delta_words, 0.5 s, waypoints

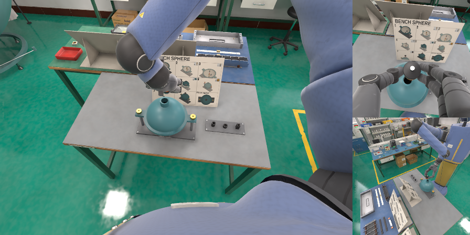R -46 533 530, 4 79 61, 100 0 -7, 33, tips 0 -28 176, 15 28 178, -15 26 178. Head -13 55. Camera 870, 0 82 57, 100 0 0

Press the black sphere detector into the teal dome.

R left 9 down 26 near 11 ccw 2 tipleft 1 close 14t500518493i500485496m500485495
